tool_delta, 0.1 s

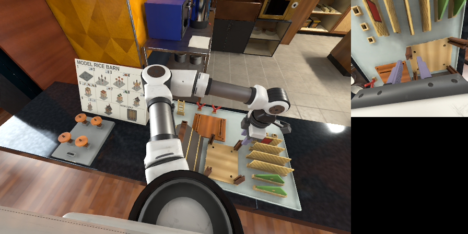R 298 520 292, 0 100 0, -25 0 -97, 37. Base. Head 8 52. Camera 649, 0 79 61, 100 0 0

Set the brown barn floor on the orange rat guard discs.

R500499504500500500500 B500500500
